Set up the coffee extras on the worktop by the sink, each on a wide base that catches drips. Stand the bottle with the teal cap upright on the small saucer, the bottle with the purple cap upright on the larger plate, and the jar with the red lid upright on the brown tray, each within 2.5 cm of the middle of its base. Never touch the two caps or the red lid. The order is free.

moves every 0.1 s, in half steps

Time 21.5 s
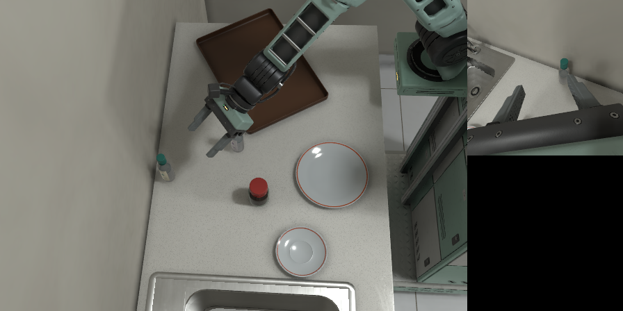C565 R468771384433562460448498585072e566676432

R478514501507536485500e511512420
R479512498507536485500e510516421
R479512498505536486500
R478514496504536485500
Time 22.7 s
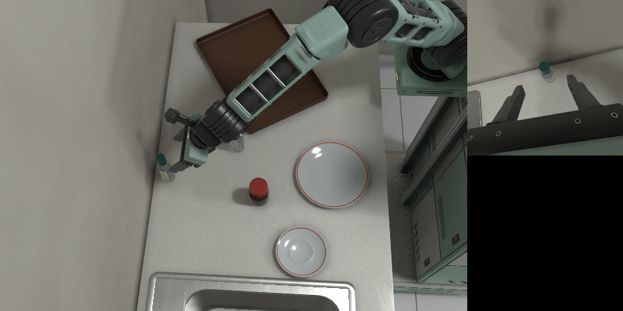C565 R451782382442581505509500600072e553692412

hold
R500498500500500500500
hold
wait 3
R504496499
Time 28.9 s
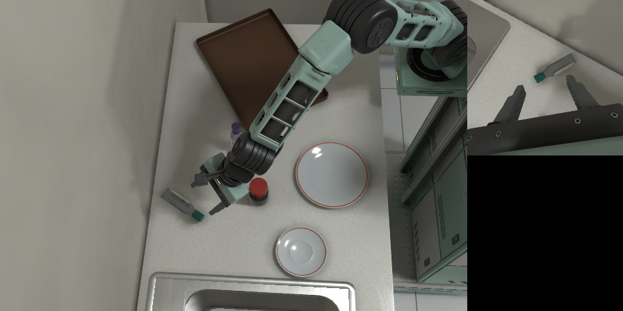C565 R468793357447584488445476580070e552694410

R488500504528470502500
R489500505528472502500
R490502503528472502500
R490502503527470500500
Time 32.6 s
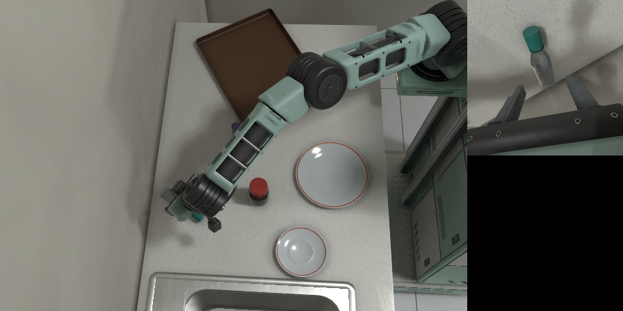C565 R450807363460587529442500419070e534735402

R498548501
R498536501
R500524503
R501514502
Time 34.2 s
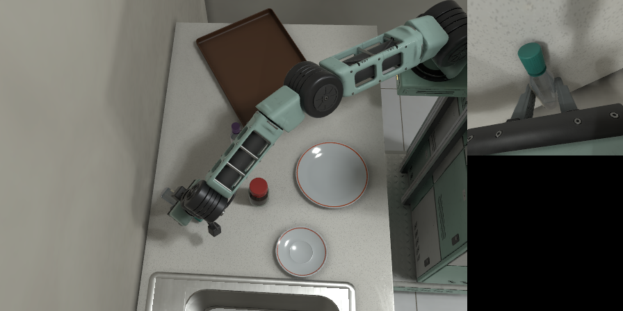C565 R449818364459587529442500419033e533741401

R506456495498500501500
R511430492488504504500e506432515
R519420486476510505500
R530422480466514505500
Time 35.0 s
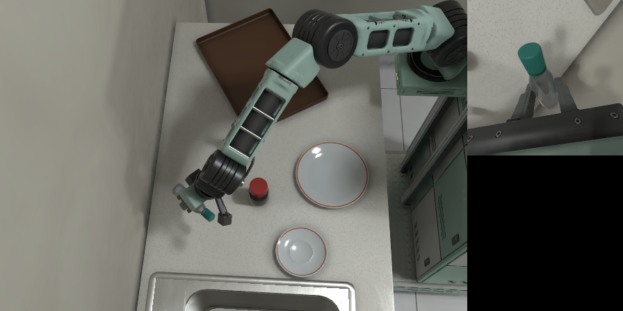C565 R460797357458591505431472433033e538713413

R550478471464516499500
R550484471466516498500
R550488474465516496500
R550492474464514494500e518462521
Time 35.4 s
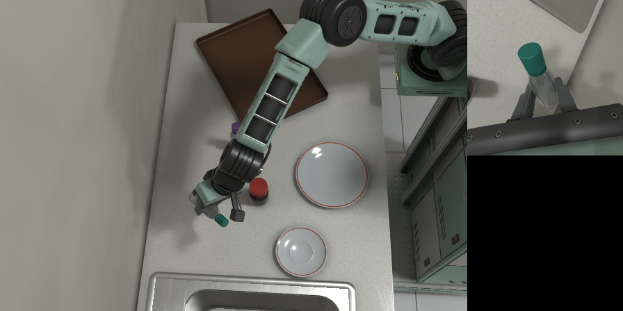C565 R471793350459590484423457453033e541703420

R550494474465514493500
R548494475465514493500
R547496476467516492500
R548498477466514490500
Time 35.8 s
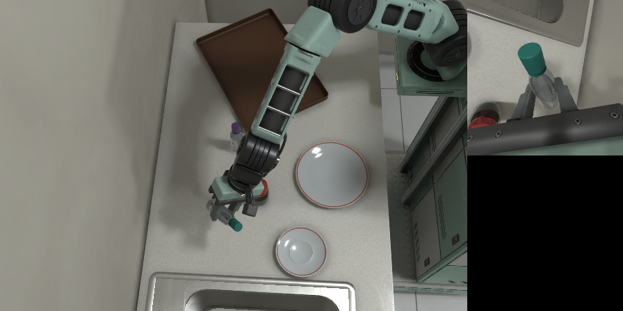C565 R481793345461586467416452474033e545697423

R550500476466514488500
R549498479466514488500
R551500478465514486500
R551500478467512485500
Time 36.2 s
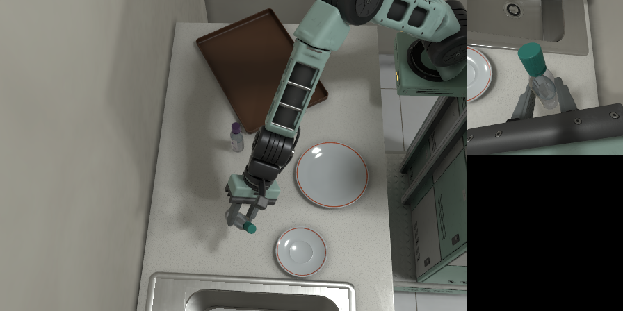C565 R491793341465579450410457494033e548692424

R552502480468512484500
R554502478468510484500
R556502479467510482500
R556504479467510482500
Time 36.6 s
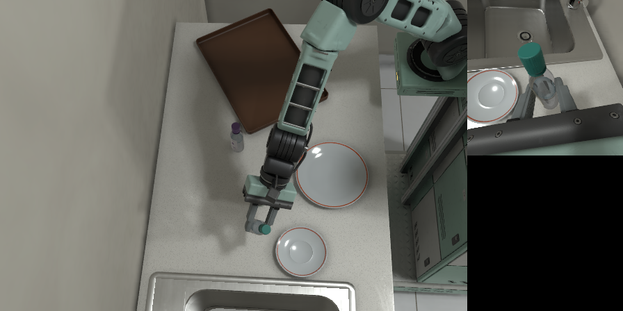C565 R501794336470570435405469510033e550690424

R559506479469508481500e492506506
R562506477469508478500
R566508479469508478500
R570508477472506478500
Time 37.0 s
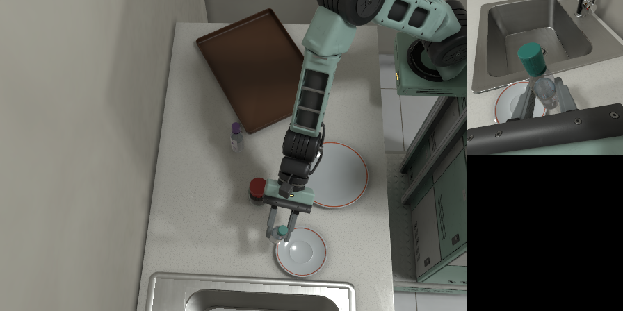C565 R514795332475558422403487521033e549692424

R571510478475504479500
R563510481481502484500
R551508485489500491500
R535506490495500496500
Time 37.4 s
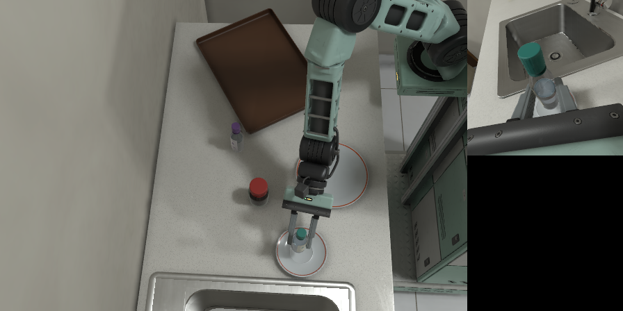C565 R525797329480551416403499523033e547695422

hold
R506500498
hold
hold
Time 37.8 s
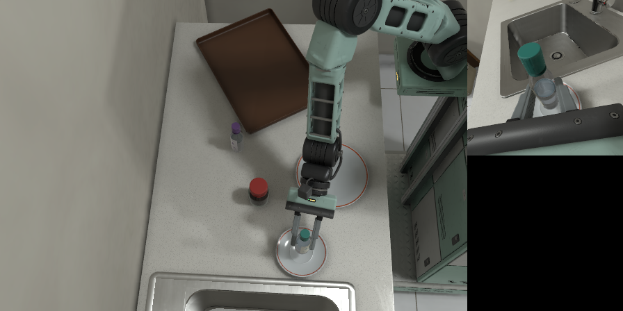C565 R527798328480550416403500523033e547695421

R502514499e487516499
R502532499
R502538499
R502532499
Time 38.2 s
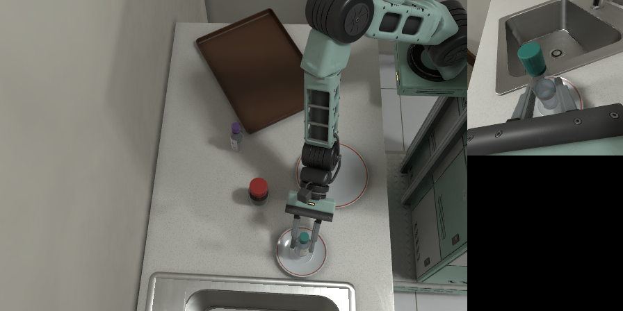C565 R527804328480550416403500523033e544700419

R502524499
R501516502
R501508502
R501504502500500500500
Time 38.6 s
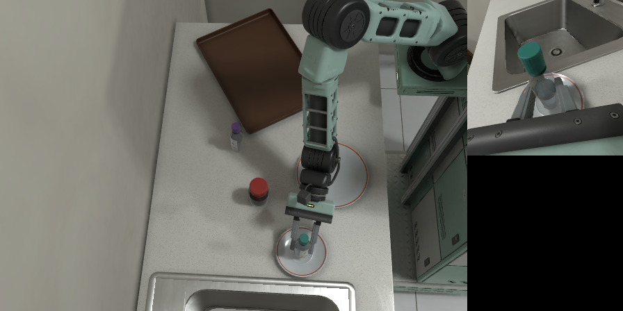C565 R527807328480550416403500523033e542702418

hold
hold
R501504502502500499523
hold
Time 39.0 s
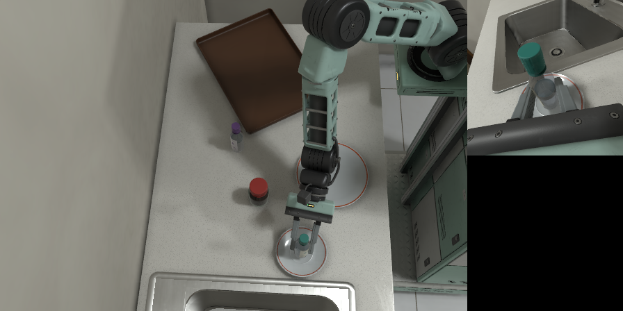C565 R527807328480550416403500523033e542703418

hold
hold
R502500499
hold
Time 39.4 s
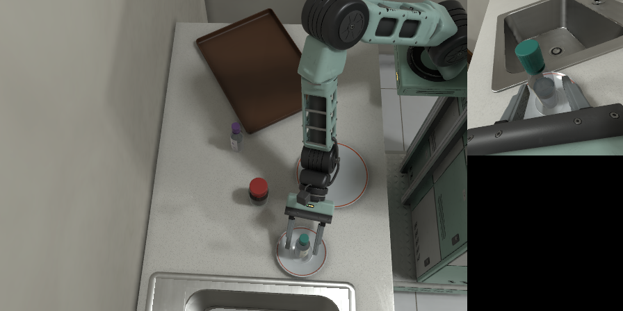C565 R527807328480550416403500523056e542703418

R502498499
hold
hold
R503478515500500500536
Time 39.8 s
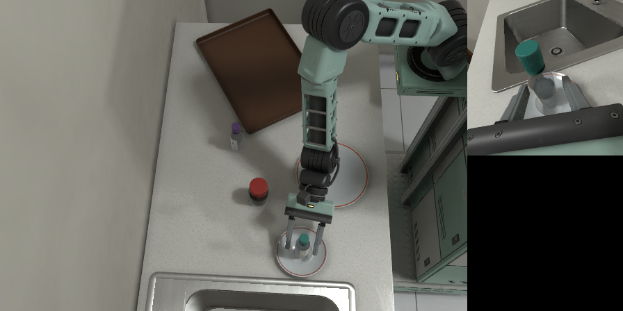C565 R527807328480550416403500523056e542703418

R503458535
R500442557
R492440570503502500500
R481448576510510497500
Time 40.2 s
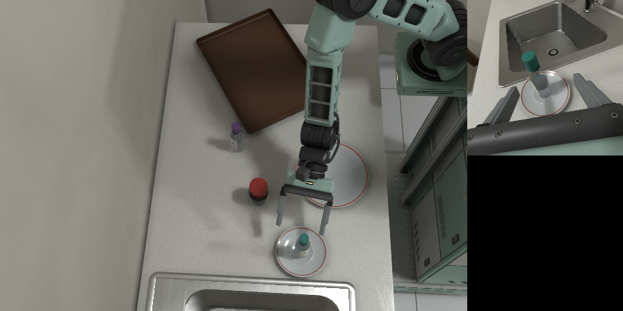C565 R526797338479551416403500524092e547693428

R474462573518518494500
R472476567524522492500
R472486560526524491500
R471490556526524488500
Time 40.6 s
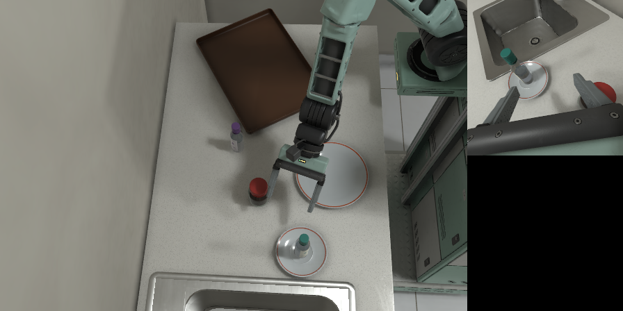C565 R519791354470566431408500540092e558681434

R472494553526522488500e542470499
R470496557523522488500e536474496
R470496557523522488500
R468496555519520489500
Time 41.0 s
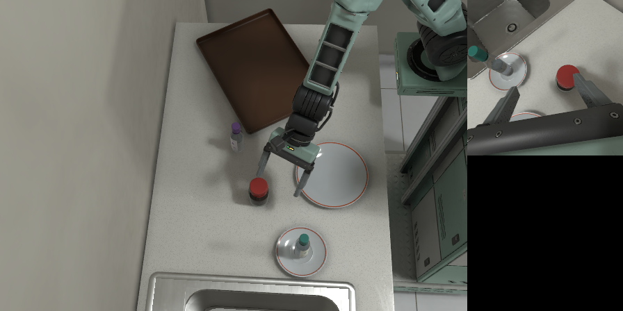C565 R513790366467579448416500554092e565676435

R468498551516516491500
R472500543
R481498531
R492500516
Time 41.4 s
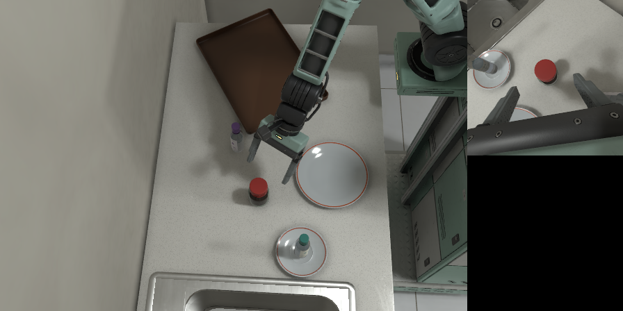C565 R508790374467582454419500558092e563676442

hold
hold
R502498499
hold
R498512494
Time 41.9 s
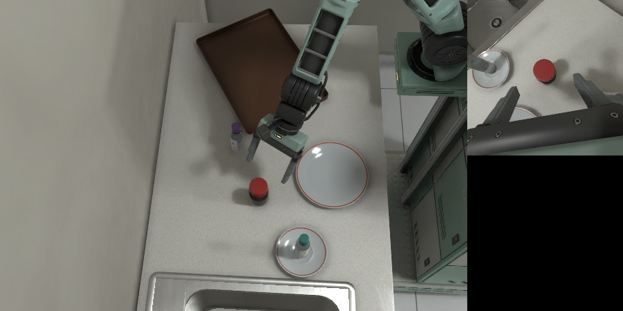C565 R507791374467582454419500558092e563677442

R491536484
R485560476
R480576470
R482574471
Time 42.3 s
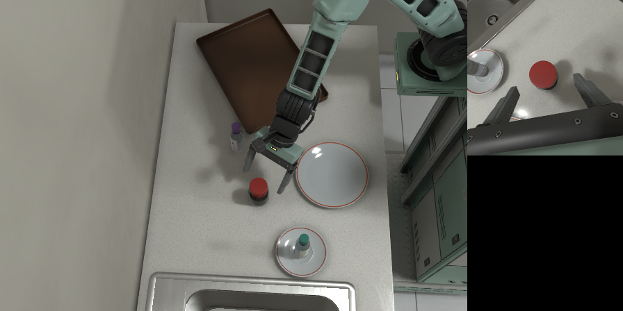C565 R504802370467582454418500558092e556683431

R484566475
R489548481
R492536486
R496520491
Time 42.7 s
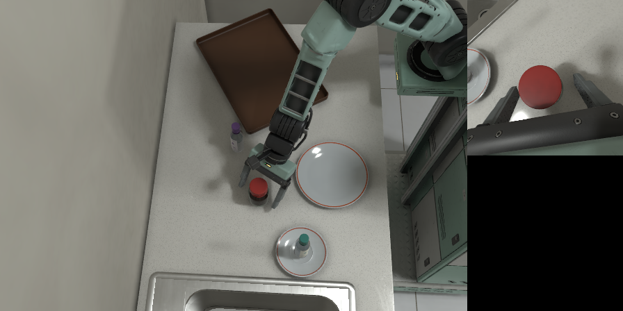C565 R501813366467582454419500558092e551691422

R499510496
hold
hold
hold
R502496499502500499460
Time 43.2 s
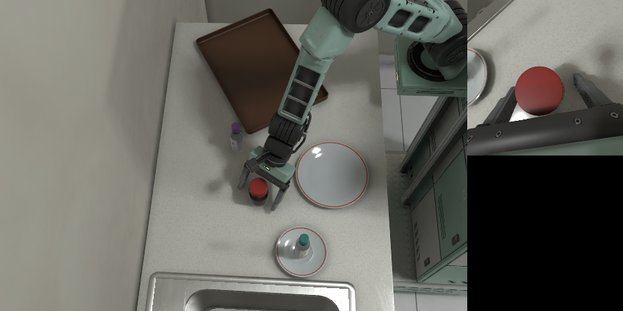C565 R501815365467582454419500558092e550692420

R502498499502500499460
R500498500500500500460
hold
R503498500500500500480
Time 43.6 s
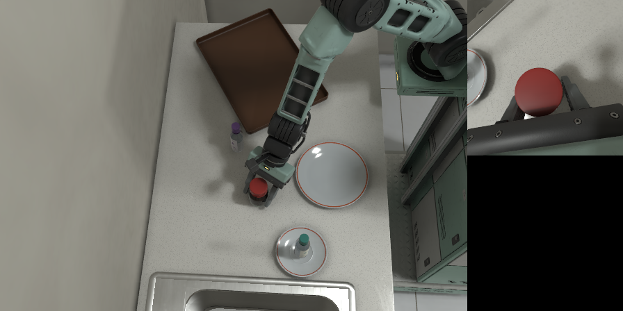C565 R501815365467583454419500558054e550692421

hold
hold
R502498499500500500493
hold
hold
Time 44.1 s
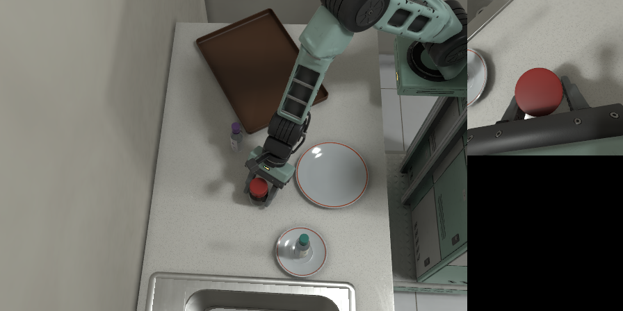C565 R501815365468583454419500558054e550692421

R508488511
R521470532
R531456556498504501500
R533452580500508500500
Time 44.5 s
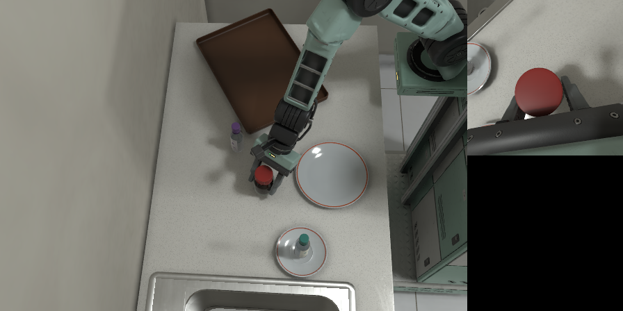C565 R505809373466583455420500560054e554686425

R529454598500512500500
R520464606500516500500
R515474613500522500500
R506482614500524500500
